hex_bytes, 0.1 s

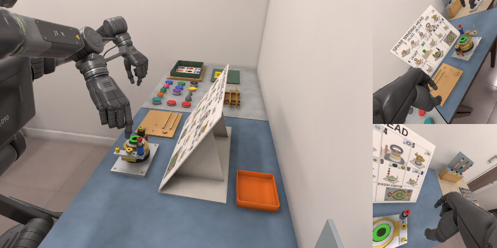R -163 348 573, 0 100 0, 69 0 -73, 39, tips 15 9 124, 15 84 125, 6 43 74, -10 40 66, -22 39 60. L -191 371 976, 0 100 1, -82 0 58, 7, tips 15 -31 124, 15 -63 125, 7 -43 74, -10 -40 66, -21 -39 59. Base. Camera 533, 2 50 87, 100 -3 0

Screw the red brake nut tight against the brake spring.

7A08027CE7FE7FE738971800800800800800800800800800800800800800800800800800800800800800EC9800800800800800800800800800800800800800800800800800800
